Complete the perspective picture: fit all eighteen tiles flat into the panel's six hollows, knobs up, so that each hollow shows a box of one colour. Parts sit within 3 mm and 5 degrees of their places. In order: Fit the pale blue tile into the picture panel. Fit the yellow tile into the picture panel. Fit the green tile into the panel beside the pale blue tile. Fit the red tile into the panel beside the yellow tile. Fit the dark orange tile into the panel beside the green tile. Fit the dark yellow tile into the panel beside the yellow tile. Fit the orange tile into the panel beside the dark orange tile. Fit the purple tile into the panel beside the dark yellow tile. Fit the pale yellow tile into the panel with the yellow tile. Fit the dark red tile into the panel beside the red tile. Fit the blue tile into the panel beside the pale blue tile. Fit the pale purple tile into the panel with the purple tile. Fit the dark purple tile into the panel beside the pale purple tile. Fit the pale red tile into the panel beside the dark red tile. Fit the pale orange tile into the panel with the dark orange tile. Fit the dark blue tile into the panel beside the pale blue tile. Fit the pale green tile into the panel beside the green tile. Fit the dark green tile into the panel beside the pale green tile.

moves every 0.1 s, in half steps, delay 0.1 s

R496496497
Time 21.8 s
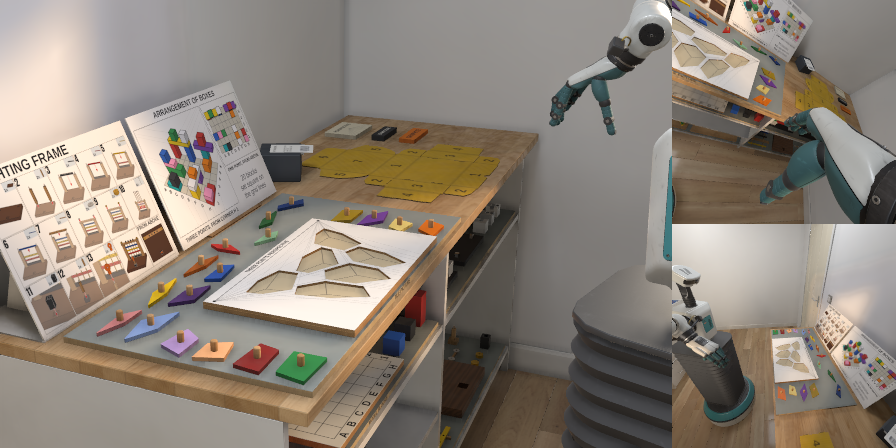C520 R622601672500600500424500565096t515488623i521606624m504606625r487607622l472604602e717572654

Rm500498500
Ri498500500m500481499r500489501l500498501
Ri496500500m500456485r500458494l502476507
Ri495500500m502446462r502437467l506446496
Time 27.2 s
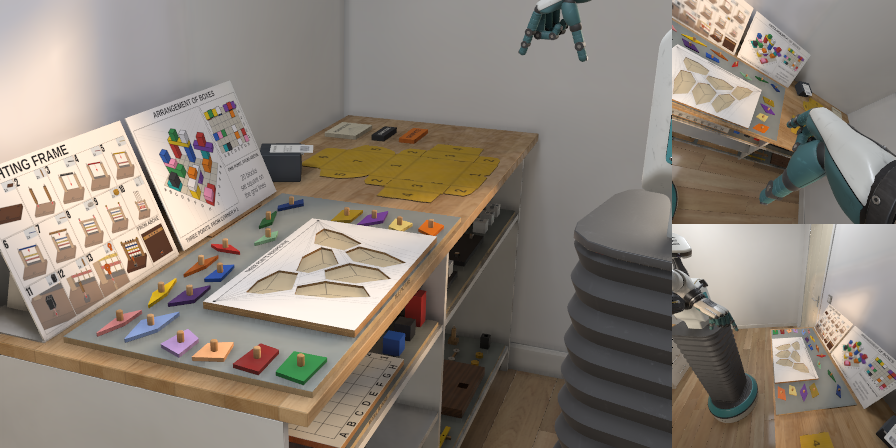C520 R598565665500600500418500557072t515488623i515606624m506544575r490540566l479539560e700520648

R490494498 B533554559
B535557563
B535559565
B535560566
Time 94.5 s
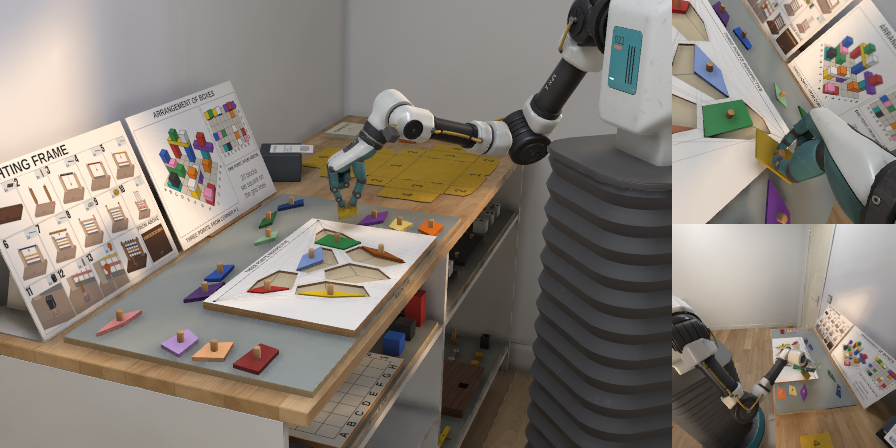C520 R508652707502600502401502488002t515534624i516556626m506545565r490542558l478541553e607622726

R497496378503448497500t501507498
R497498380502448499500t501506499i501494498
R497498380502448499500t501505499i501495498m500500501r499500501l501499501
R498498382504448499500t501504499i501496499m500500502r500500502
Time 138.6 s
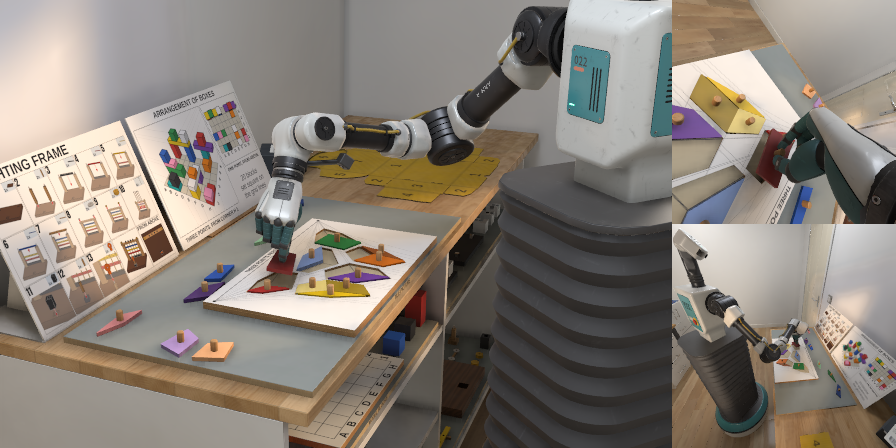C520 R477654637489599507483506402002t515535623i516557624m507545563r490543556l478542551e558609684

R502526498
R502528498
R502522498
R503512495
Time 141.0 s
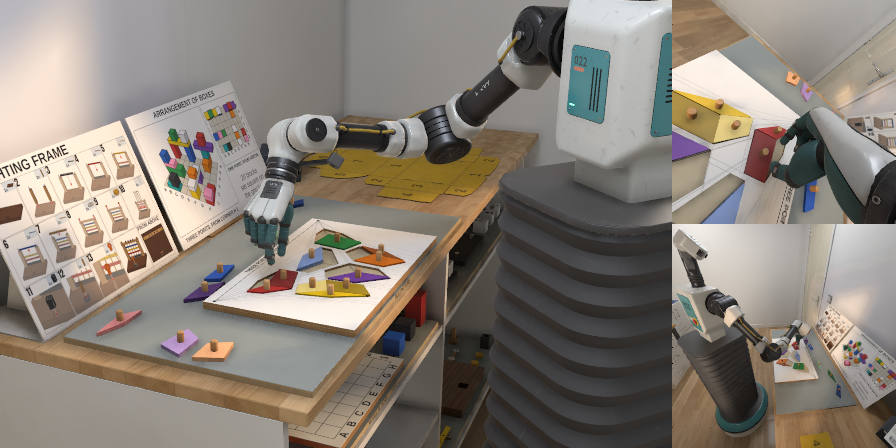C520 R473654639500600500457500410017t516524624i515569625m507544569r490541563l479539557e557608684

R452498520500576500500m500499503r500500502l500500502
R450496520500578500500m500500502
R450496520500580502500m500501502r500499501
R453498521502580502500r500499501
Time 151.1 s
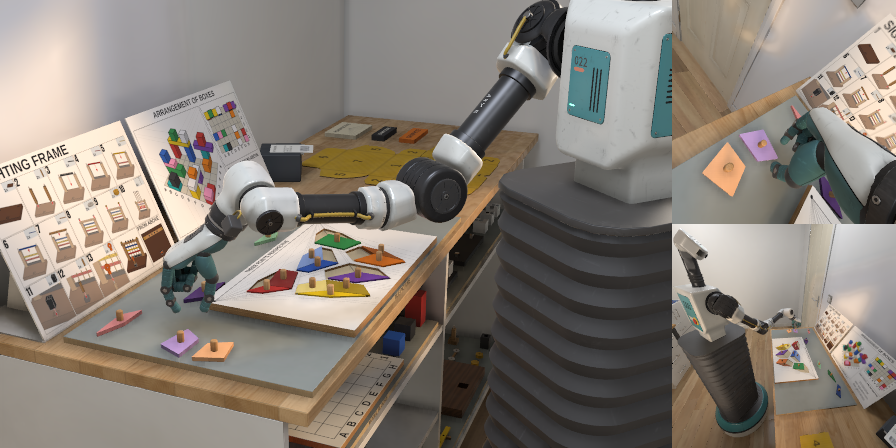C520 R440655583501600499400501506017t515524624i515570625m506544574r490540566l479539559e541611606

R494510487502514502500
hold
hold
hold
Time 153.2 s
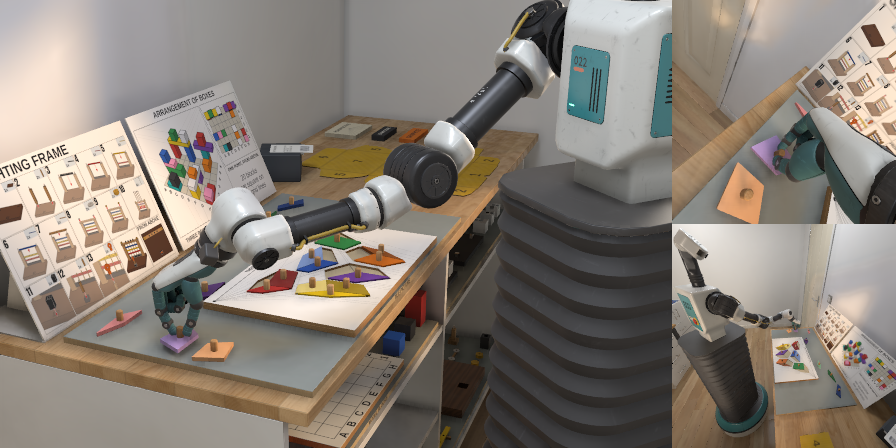C520 R437662579500600499402500518001t515534624i516556625m506544569r490540561l479540555e537605602

R528458526502472502500m500500497r500501497l500500498
R540466538502458502500
R555478552502444502500m500500497r500501498l500501498
R564486561502434502500
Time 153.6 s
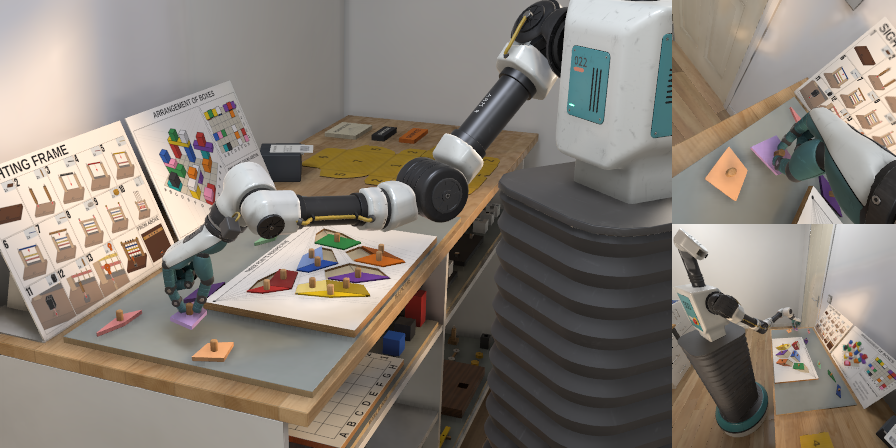C520 R442654584499600501400499499001t515534624i516556625m507544566r490541558l479540553e543613607

R571494568503424504500m500501498r500501499l500501499
R574496572503418506500
R576496573501416506500
R578496575501416504500t500508498m500500499r499501499l500501500
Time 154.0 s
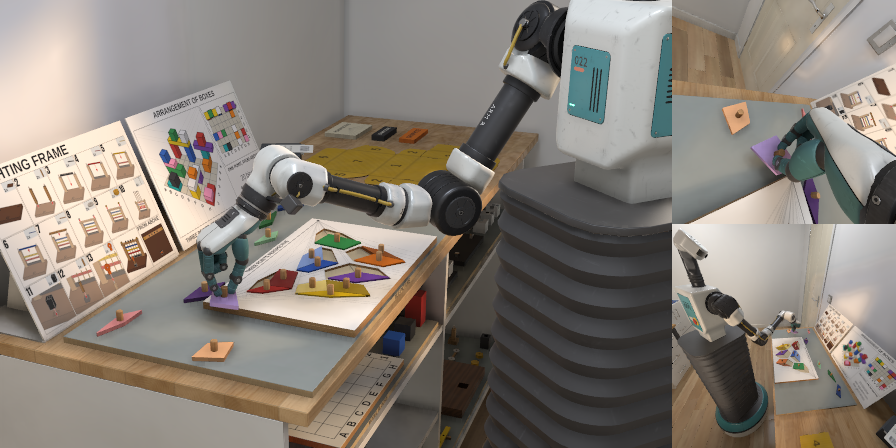C520 R455652598495600502413497450002t515534624i516556625m507545564r490542557l478541551e552625628

R578496575501416504500
R576496575499416504500
R576496573498418502500
R574496575498418502500
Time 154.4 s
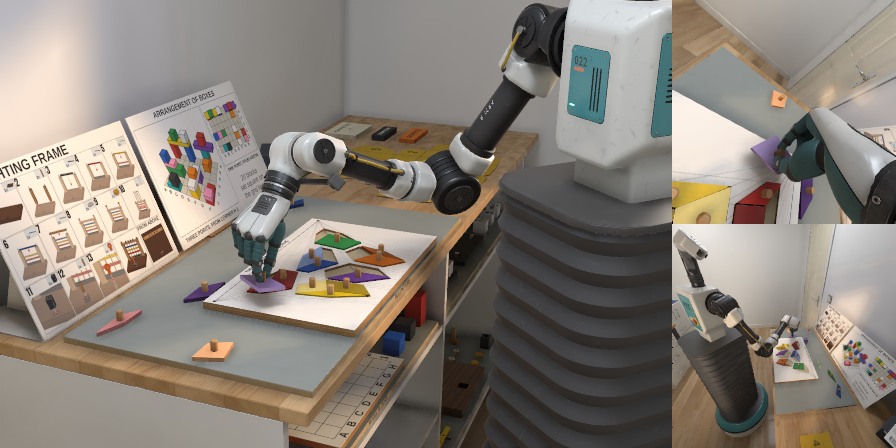C520 R471652613491600499457495410001t515534624i516557625m507545563r490543556l478542551e557623660

R574496575496418503500
R573496578494418501500
R573496578494418501500
R571496578496418501500
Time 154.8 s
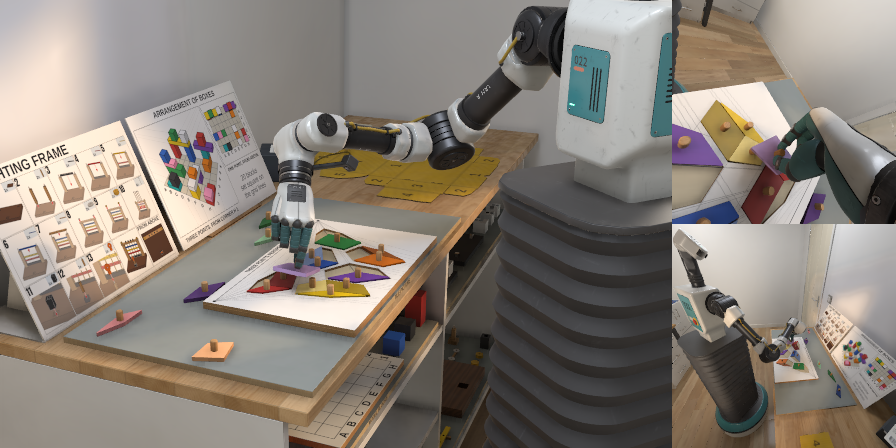C520 R487652628491599492514493401001t515534624i516557625m507545563r490543556l478542551e558609685

R568496572496424501500
R558498562496434499500
R544500548498450498500
R527504532498468498500
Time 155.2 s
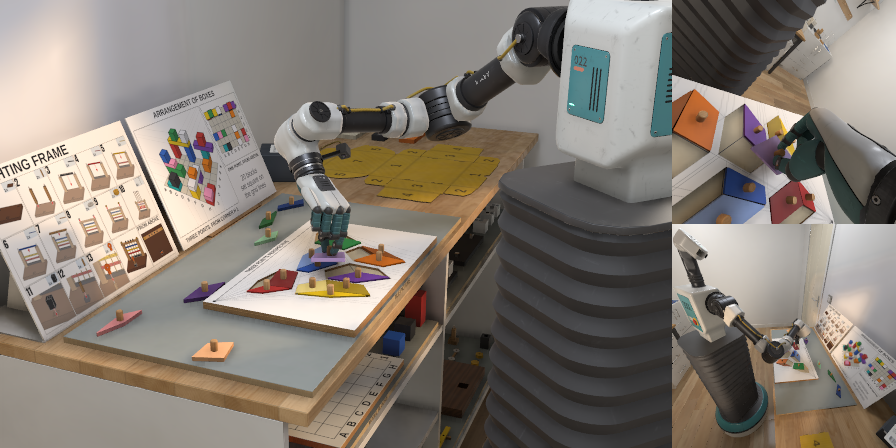C520 R501652643496599485563491423001t515534624i516557625m507545563r490543556l478542551e558599694

R515506518500482500500
R505502507
hold
hold
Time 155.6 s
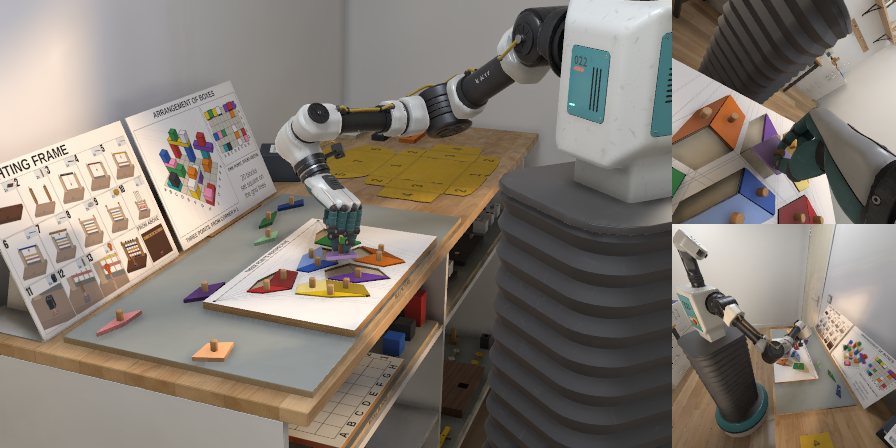C520 R505653647498599483575490435001t515534624i516557625m507545563r490543556l478542551e558598695

hold
R502502498502498502500
R502506498505494503500
R501516496
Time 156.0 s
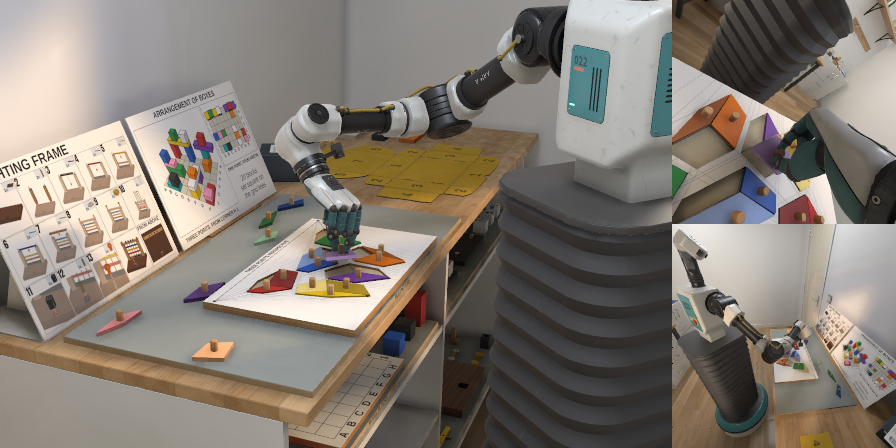C520 R505654647498599484576491435001t515534624i516557625m507545563r490543556l478542551e558599694

R502526498
R502528498
R500520500
R500508502
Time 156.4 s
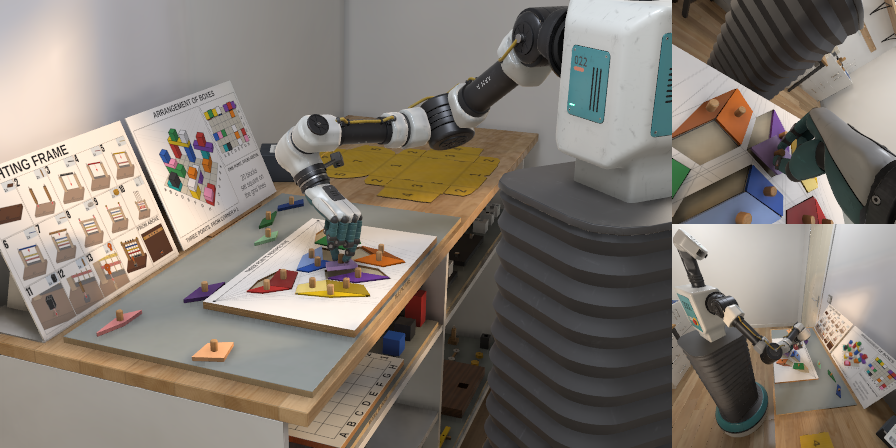C520 R505659647497599485577492436001t515534624i516557625m507545563r490543556l478542551e559603691

R501502504502500500500
R500502500508500499500
R499504494516500498500
R498504490520500497500
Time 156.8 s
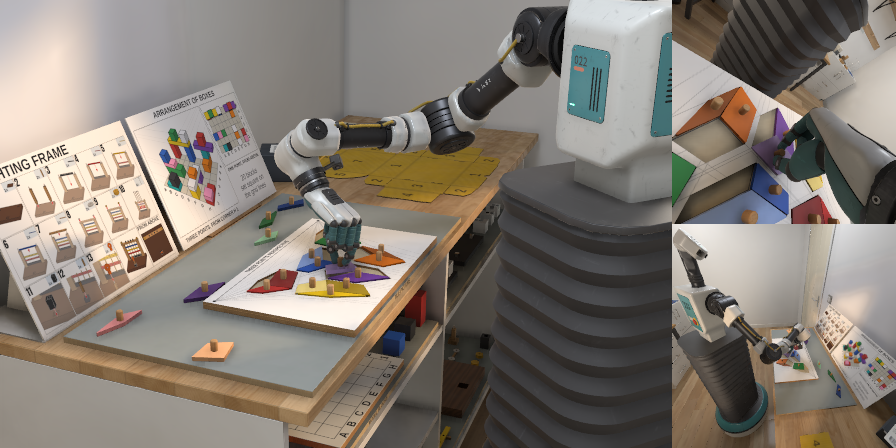C520 R504661648498599488577494436001t515534624i516557625m507545563r490543556l478542551e559605689

R498506490519500495500
R499504492514500496500
R499502494508500499500
R500500498
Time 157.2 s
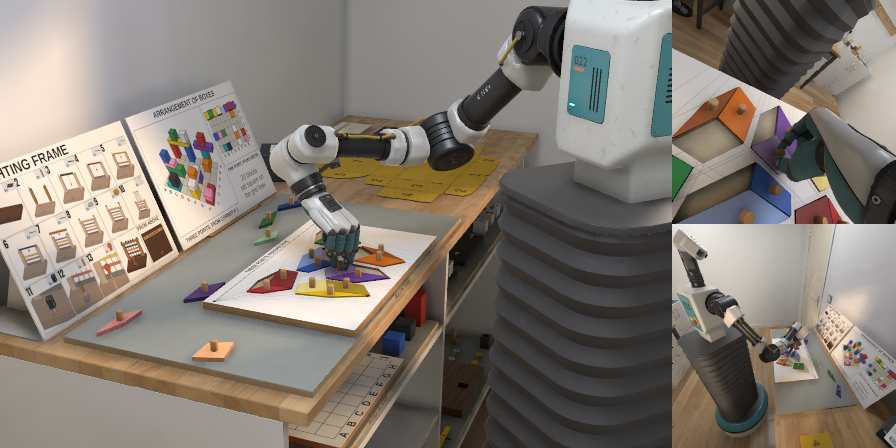C520 R504662647501600500577499436001t515534624i516557625m507545563r490543556l478542551e558611682

R502500500502500500500
hold
hold
R500498498t501505498i501495498
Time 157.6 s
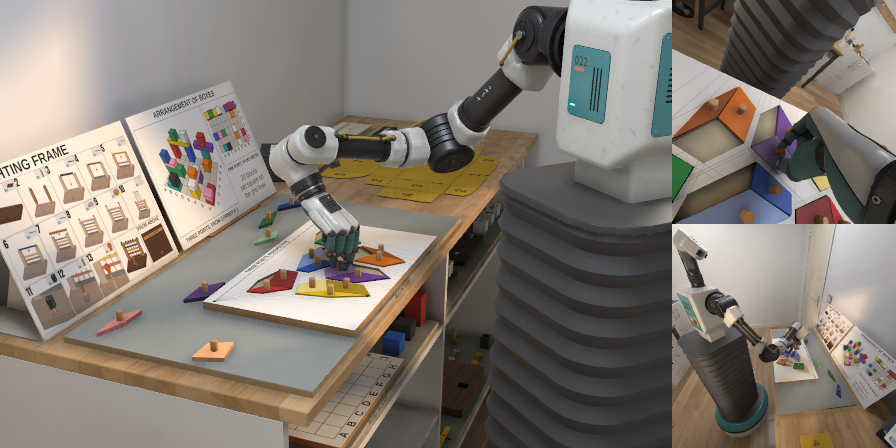C520 R504662647501600501577500436001t515535624i516557625m507545563r490543556l478542551e558612681

Rt500502500i500498500
R502496498t500499500i500501500
R502494498t500497500i500503500
R502480498t500495500i500505500
R500464498500502500500t500490500i499511500m500499505r500500503l501498503
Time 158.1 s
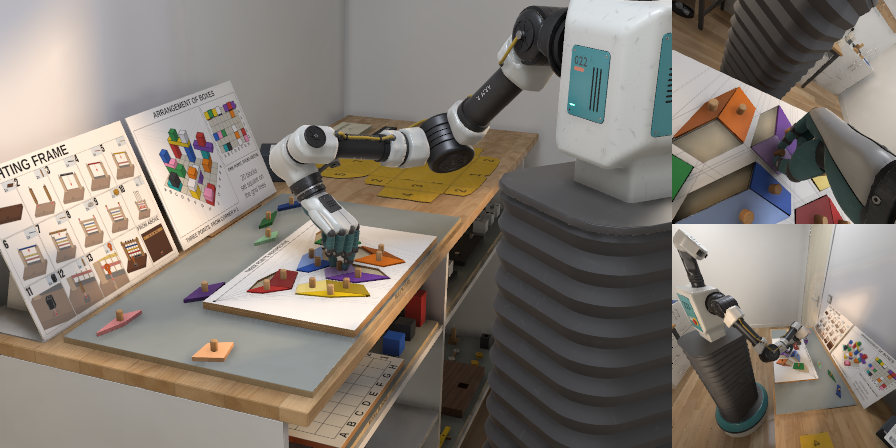C520 R504662647501600501577500436004t515533624i516559625m507545563r490543556l478542551e558612681

R485458494500512500500t500493500i499509500m500499504r500499504l500499503
R464464487500526500500m500499507r500498507l501498505
R438478479500544500500m500500504r500499504l500499503
R416490470500558500500m500501504r500501503
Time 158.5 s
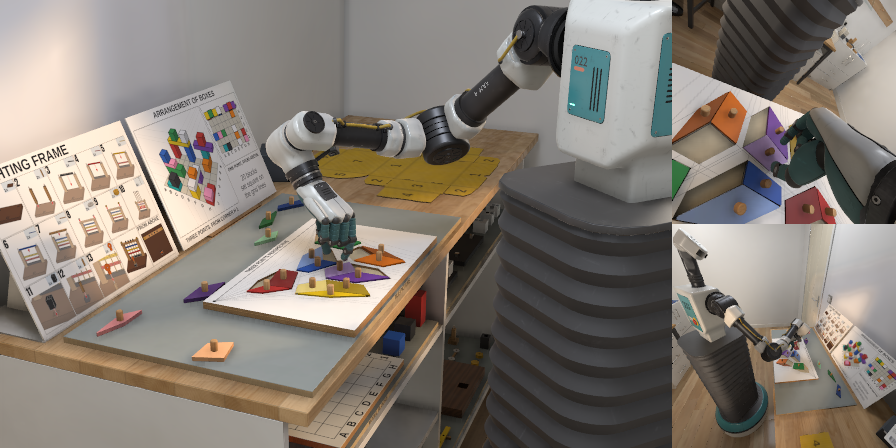C520 R501655646501600501571500429016t514525624i515569625m507544568r490541560l478540555e555608683

R404496466500568502500m500500502r500500502l500500502
R395498464500574502500m499500502r500500502
R393498464500576502500m499500502
R391498464500576502500m500500502r500500501l501500501
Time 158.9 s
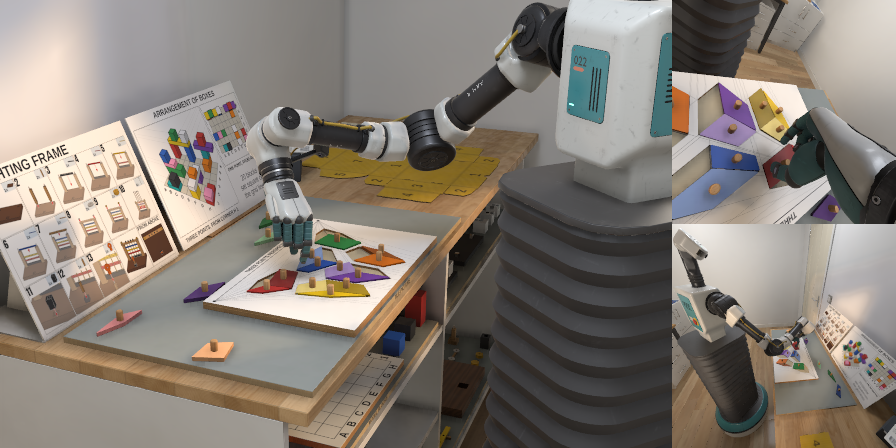C520 R482654640502600500532500405017t514524624i515570625m506544572r490541564l478539558e547609675

R394496466501576504500m500500502r500499501l501500501
R391496464501578504500
R393496464501576504500r500499501l500500501
R393498464500576502500
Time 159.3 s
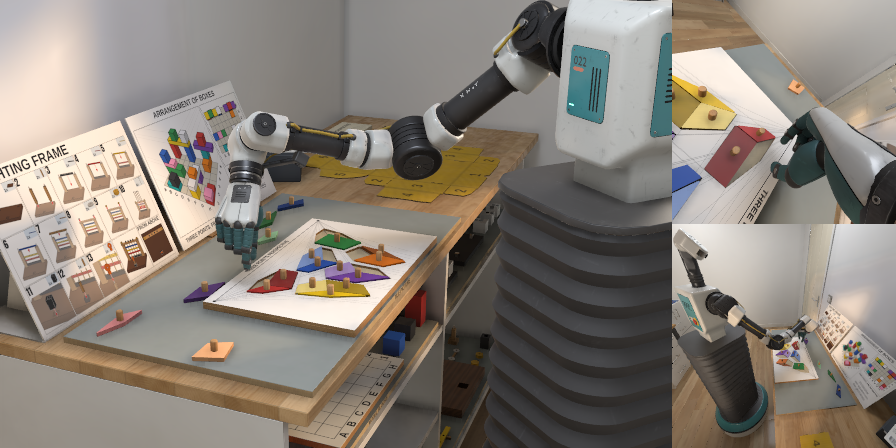C520 R459654633502600500479500402017t514524624i515570625m506544574r490540565l479539559e540610663

R406502468502568502500
R421506472503558504500
R446512480503540504500
R470514488503524504500
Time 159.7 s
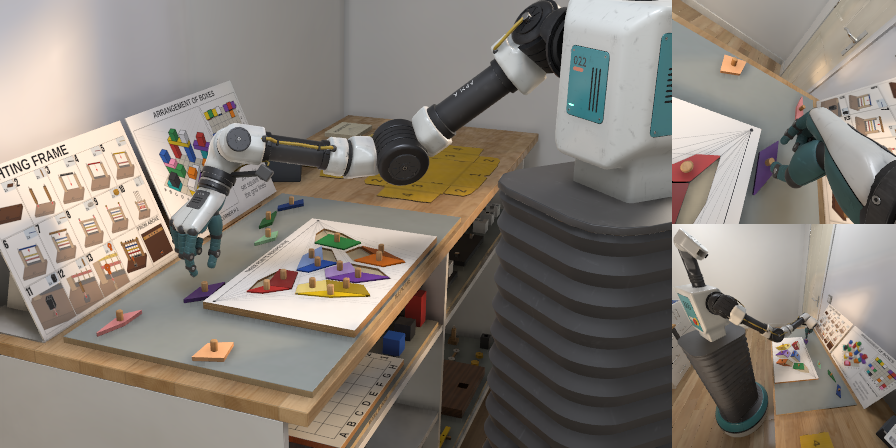C520 R439655626501600499436500423017t514524624i515570625m506544574r490540566l478539559e532607647

R487510496502512502500
hold
hold
hold
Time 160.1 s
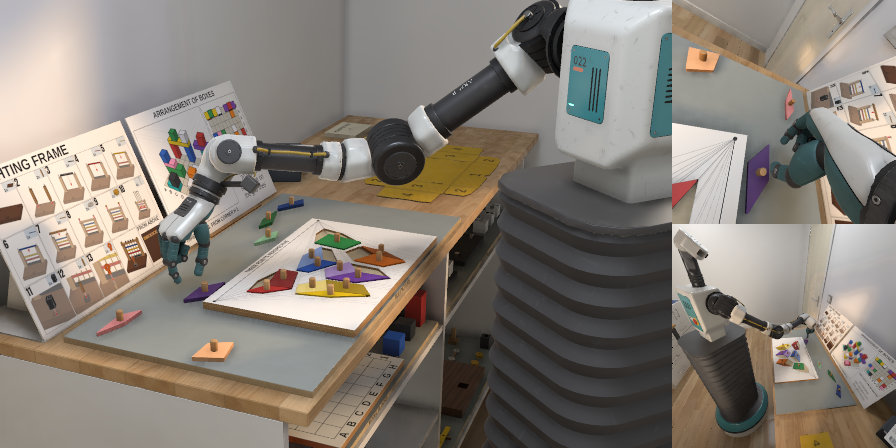C520 R434658625501600500427500431017t514524624i515570625m506544574r490540566l478539559e530606643

hold
hold
R504496499
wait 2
R520494501500498502500
R537494504500496502500
R550496512500488500500
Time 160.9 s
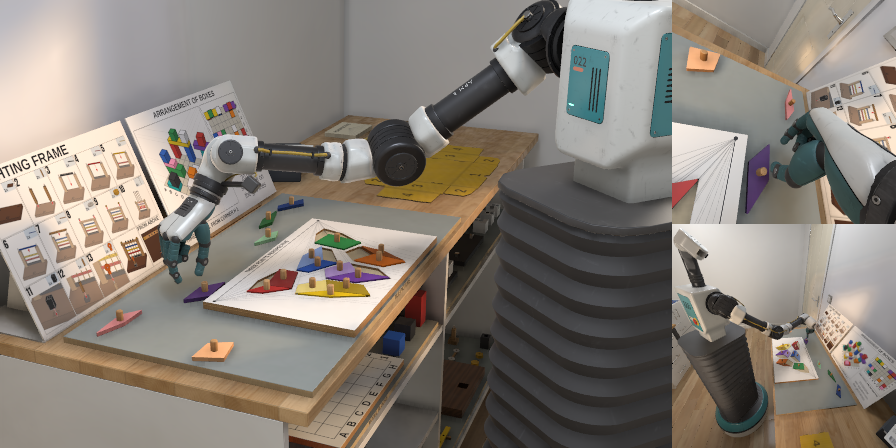C520 R435658625500600500428500431017t514524624i515570625m506544574r490540566l478539559e531607644

R549494519500482500500
R523496517500482500500
R492496511498488500500
R484496504
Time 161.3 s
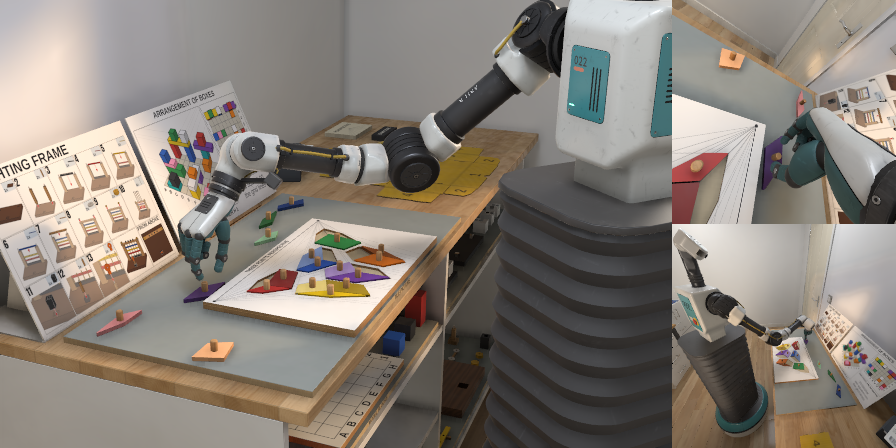C520 R443658628499600500435500424017t514524624i515570625m506544574r490540566l478539559e537612652

R494496501
R502496498
hold
R504498499t501504500i500495500
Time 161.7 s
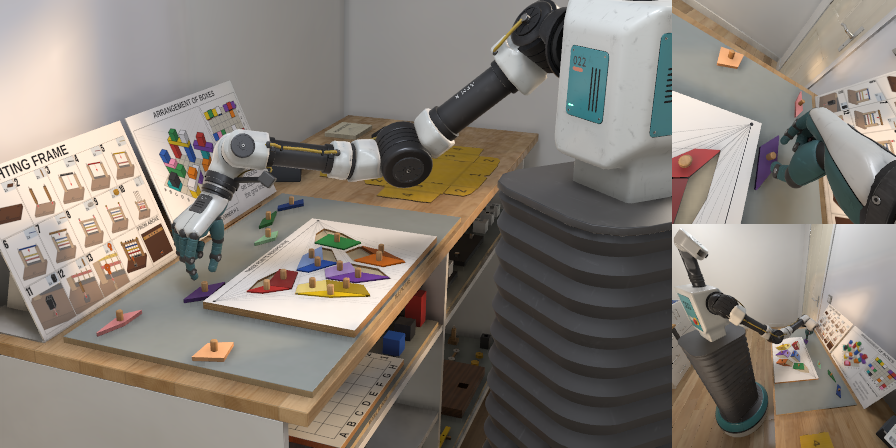C520 R441658629500600499437499422017t514524624i515570625m506544574r490540566l478539559e534609651

R502516500502500500500
R502534498t500504500i500495500
R502534498t500503500i500495500
R504520497t500503500i500495500
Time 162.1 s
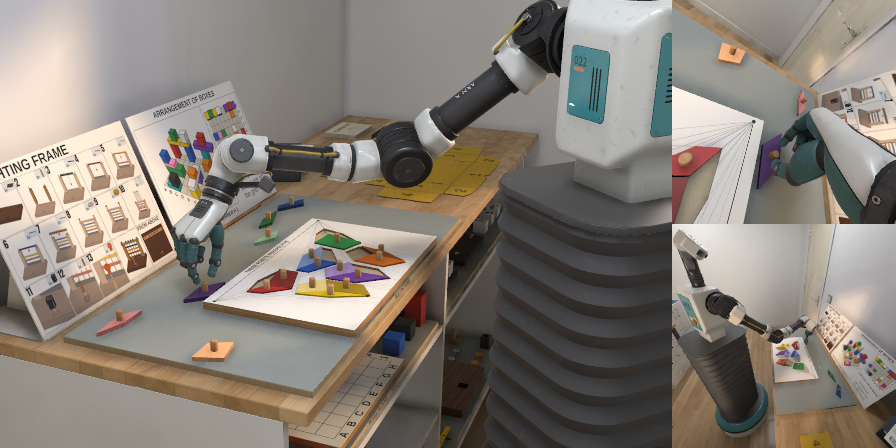C520 R441661629500600500437500422011t515528624i515565625m506544574r490540566l478539559e534609649

R502506500t500503500i500495500
R504500499t500503500i501495500
Rt500504500
Rt500504500i500498500
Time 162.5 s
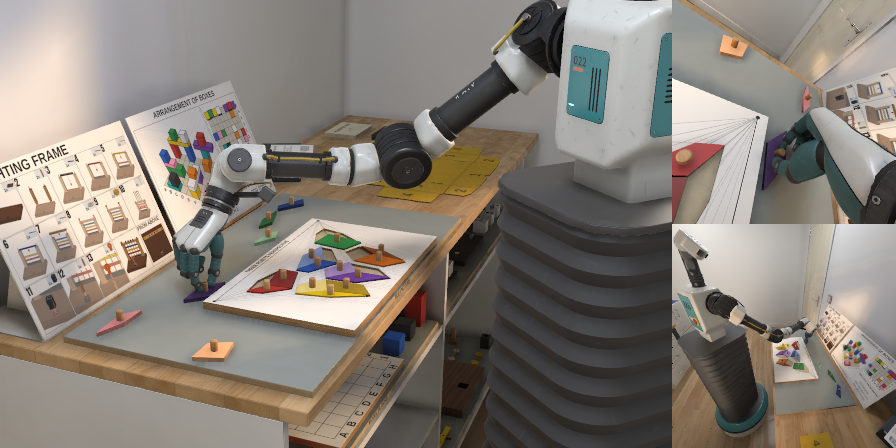C520 R441665629500600500437500422005t515532624i516559626m506544574r490540566l478539559e534609648

Rt500501500i500498499
Rt500504499i501493498m500500499r500500499l501500499
Rt501507498i502490497m500500497r500500497l501500497
R504492499i501492497
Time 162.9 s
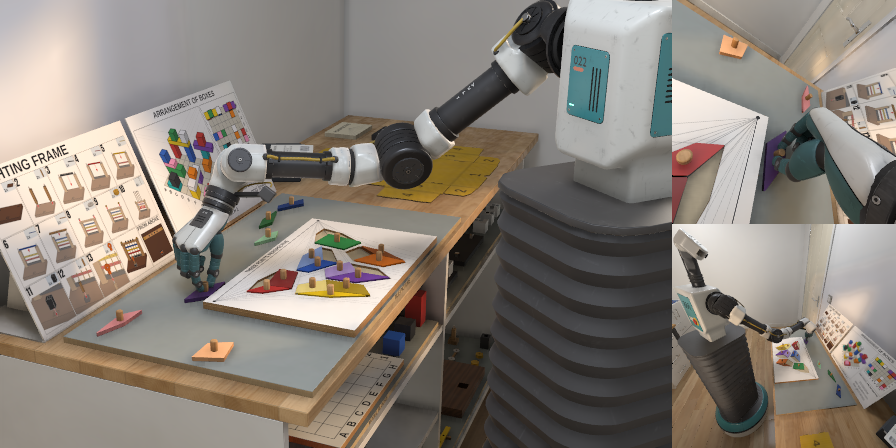C520 R441665629500600500437500422002t515533624i516557625m506544574r490540566l479539559e534609648

R504478499t501509497i501492497m500500497r500500497l501500497
R504462499m500500497r500500497
R510452502500504500500i501492498m500500497l500500498
R523450505500512498500m500500497r500500497l500500498
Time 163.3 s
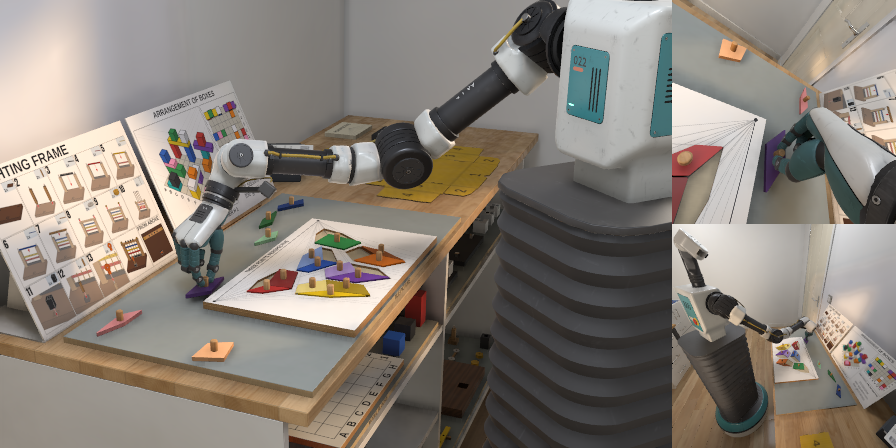C520 R441661629500600500437500422001t515534624i516556625m506544570r490540562l479539556e534609649

R546456509502526498500
R567464514501540496500t501508498m500500497r500501497l500501498
R590478518501554496500
R603488523499564496500m500500497r500501498l500501498
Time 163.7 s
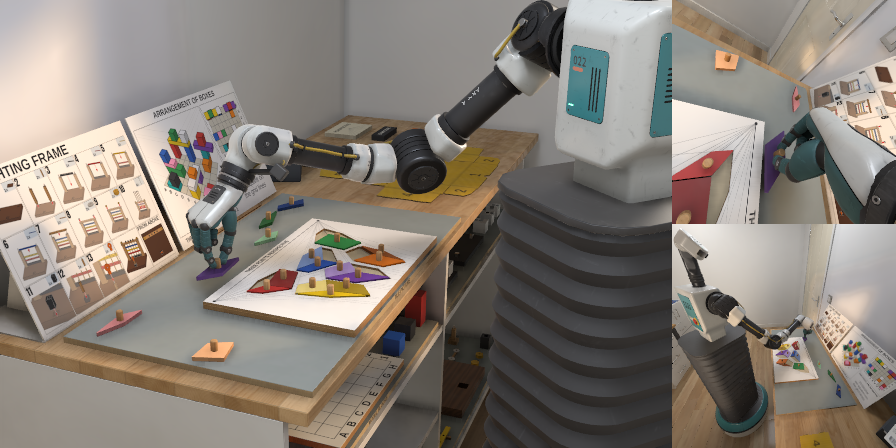C520 R449653631501600501425502434001t515534624i516556626m506544567r490540559l479540553e544615658

R611496523499568494500
R613498523499570494500t501507498i501493497m500501498r500501499l500501499
R613498523499570494500r500502500
R611498523499570494500i501493498
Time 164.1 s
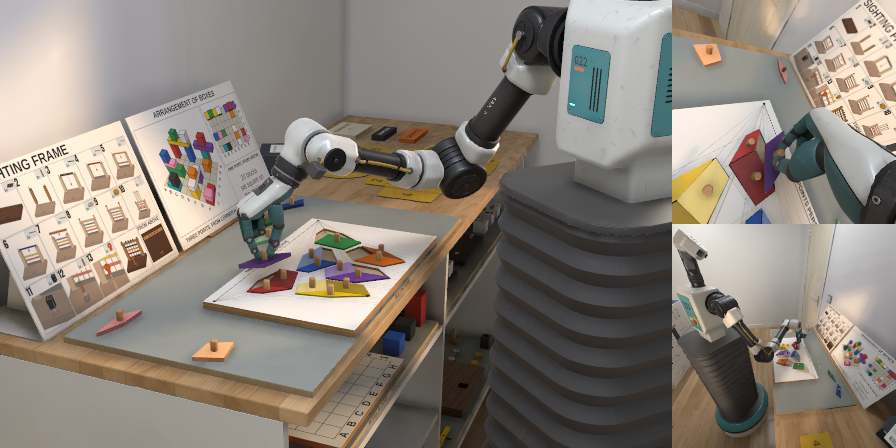C520 R471652636504600499403504475001t515534624i516556625m506545564r490541557l478541551e565622671

R611500525499570494500t501508498i501492498
R611500525497570494500r499501499
R611500525497570494500
R611500525497570494500t501506498i501493497
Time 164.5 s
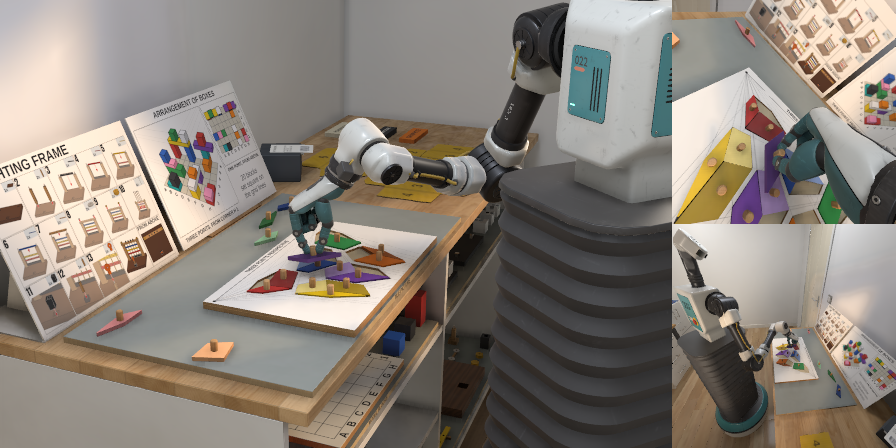C520 R493652641506600495403507524002t515534624i516556626m506545563r490543557l478542551e583625674

R598500521497562494500t501505499i501495498m500499501r500500501l501500501
R584502517497552494500t501504499i501496499m500499502r500499502l501499502
R559506513499538496500t501508498i501493498m500499502
R537510506499524496500i501492497m500500501
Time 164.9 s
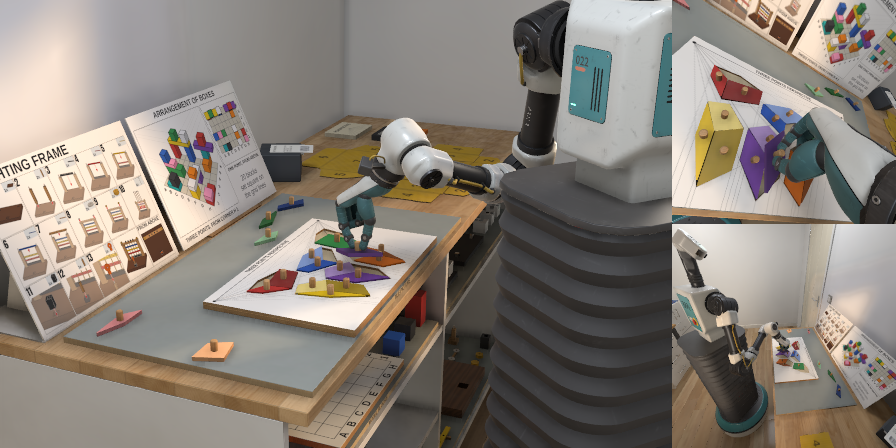C520 R514651646504599489423510562002t515533624i516556626m506544564r490543558l479541552e599628670

R516508501m500501499r500501499l500501499
Rt501507498i501493498
Rt501509498i501492498
Rr500500499
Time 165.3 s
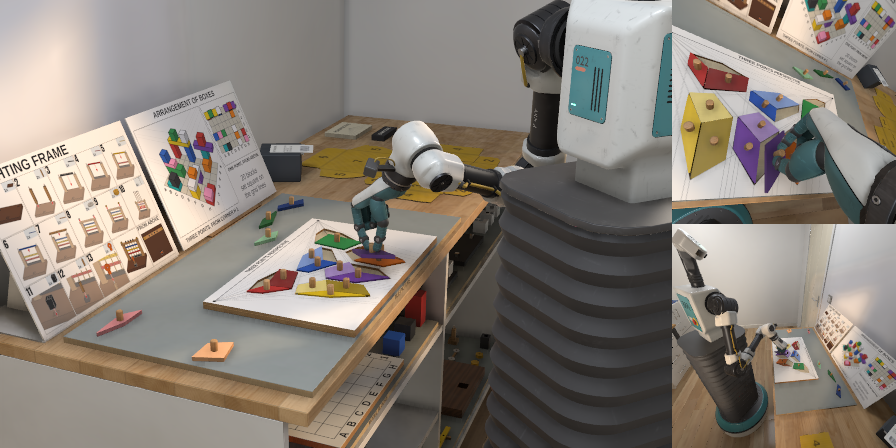C520 R519653647504599488430512570002t515534624i516556625m506545564r490543558l478542552e603628668

Rt501508498
Rt501506498i501494498
R499498496t501504499i501495499m500499501r500499501l501499501
R497500494500502500500t501503499i501496499m500499503r500499502l501499502
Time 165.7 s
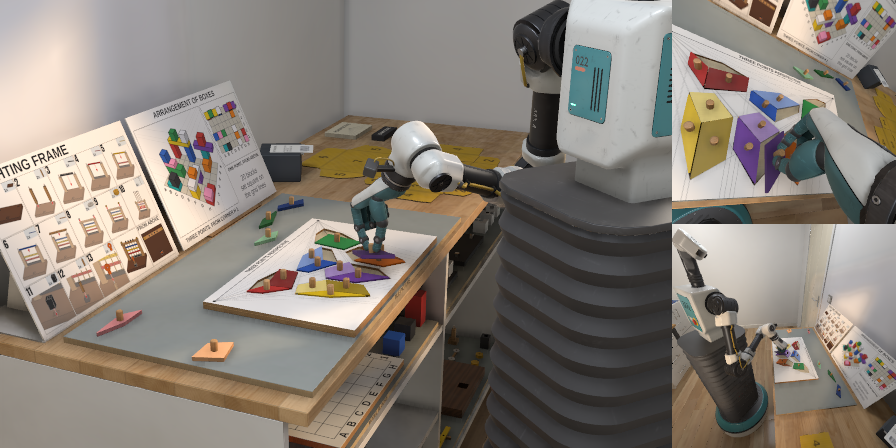C520 R519653647505599488430512570002t515534624i516556626m506545564r490543557l478542552e603628668

Ri500497499m500499504r500499503l501499503
Rt501502500m500500504r500499503l500499503
R499498496i500498499m500500503r500499503l500499503
Rm500500503r500499503
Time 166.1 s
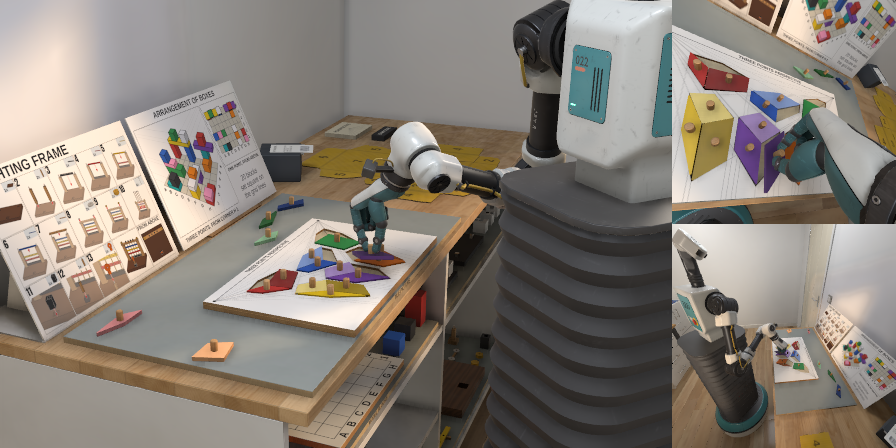C520 R518653647505599488430512571002t515533625i516556626m506544569r490541561l479540555e603629667

hold
R498500498502506500500t500502499m500500502l501500501
R498506498502510500500r500500501
R498518498502508500500m500500501l500500501
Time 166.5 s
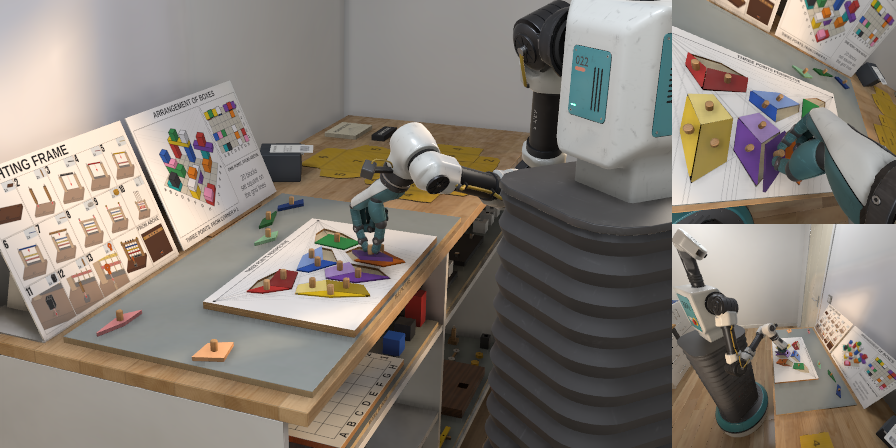C520 R518654647504599488432511573003t515533625i516557626m506544571r490540563l479539557e603629666

R500526498
R500526498t501506499i501495499
R500518498t501508498i501493498m500500498r500501498l500500498
R494508503m500500497r500500497
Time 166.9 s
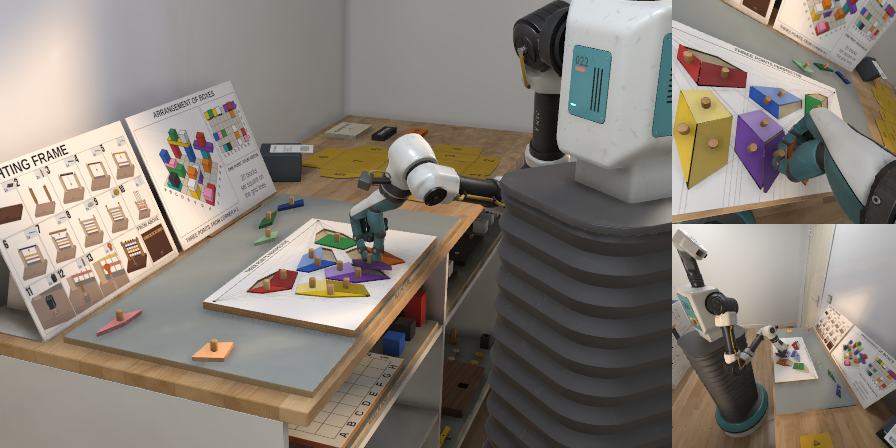C520 R518659647504599489434511574002t515533624i516557626m506544572r490540564l478539558e604630663

R493504507502500502500t500506498i501494498m500500497r500500497l501501498
R494502503507500505500t500504499i501495499m500500498r500500498
R499504494511500506500i501496499r500501500
R502506488515500508500t500503499i500497499m500500501r500500501
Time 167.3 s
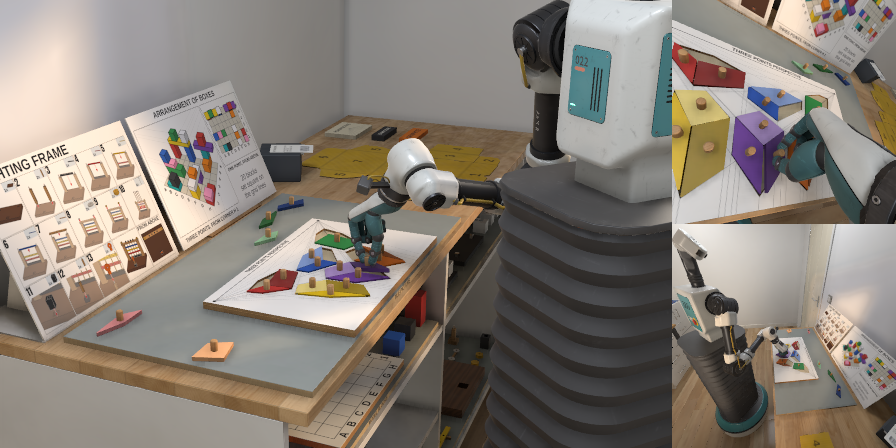C520 R517660649502600492434508574002t515533624i516556626m506544569r490541561l479540555e605630663

R504508489517500507500l500499501
R503504491513500504500m500500502r500500502l500499502
R501502496507500503500m500500502r500500502
hold
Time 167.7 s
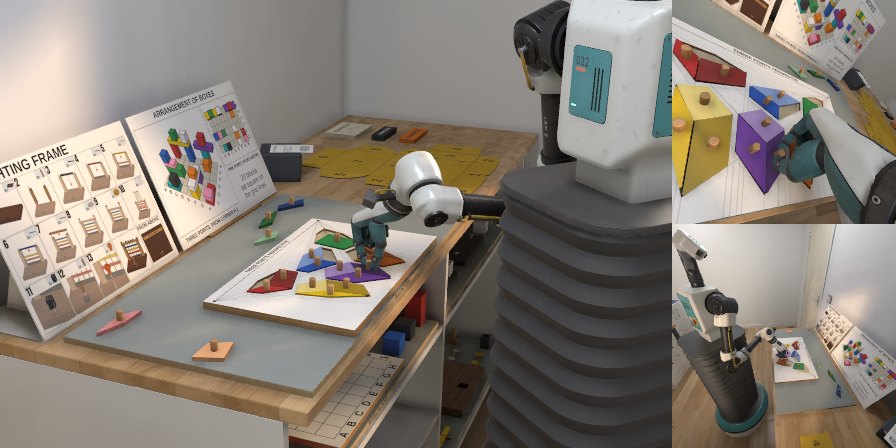C520 R518662647498600501434498575002t515533624i516557626m506544570r490541562l479539557e610632652

R500500500
Rt501504499i501496499
Rm500500499r500500499l500500499
Ri500497499
Rt500501500i500499500m500499500r499500500l501500500
R500496498t500499500i500501500m500500501r500500501l500500501
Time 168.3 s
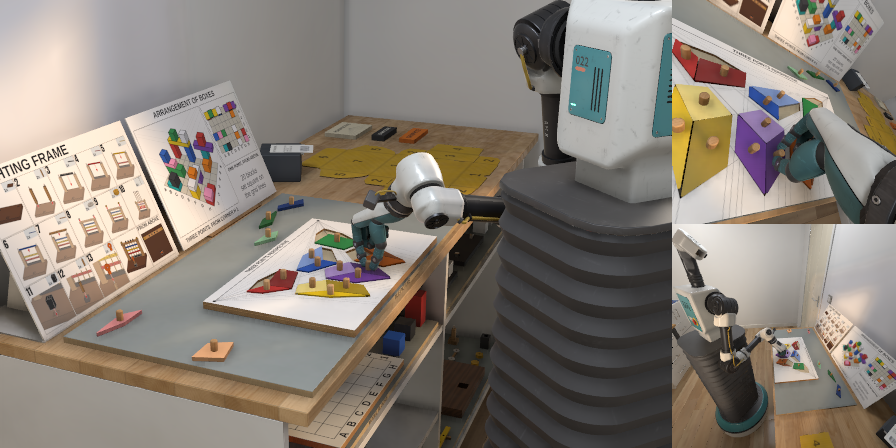C520 R518662648498600502434497575002t515533624i516556626m507544570r490541563l478539557e610632652

Rt500496500i500503500
R500494498t500494500i499507500
R499484496500500498500t500490500i499513499m500500501r500500501l500500501
R497470496t500495500i499510499m500500502r500500502
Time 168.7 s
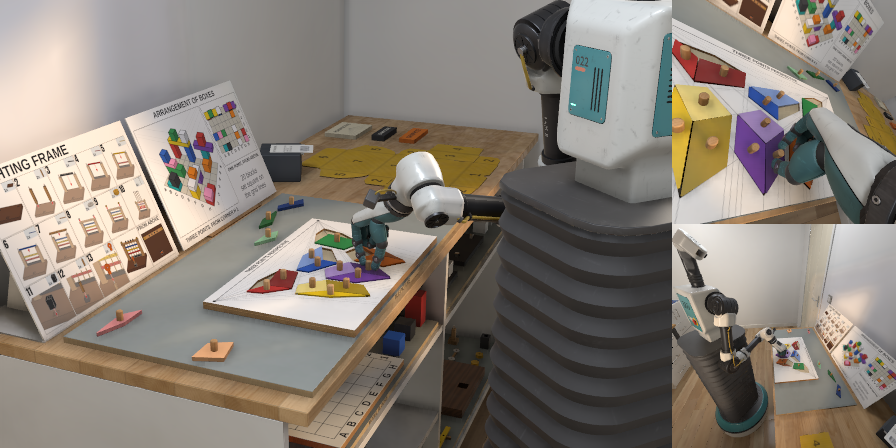C520 R518661648498600502434497575010t515528624i516562626m507544572r490541564l478539558e610632652

R497460496497500496500l501500501
R500462498l501500501
R500474498m500500501
R500490498500500498500l500500501
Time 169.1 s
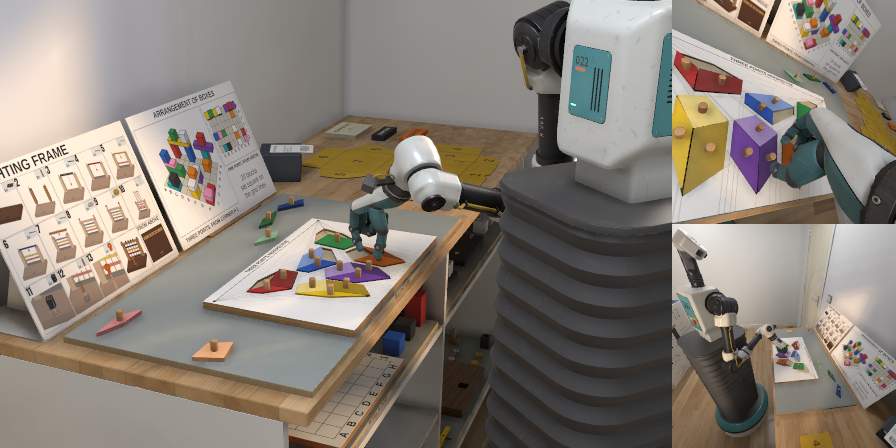C520 R518655648500600500434500575017t515524624i515570625m507544573r490541565l479539559e607633653

hold
hold
B501500501
Rr500499501 B507502505
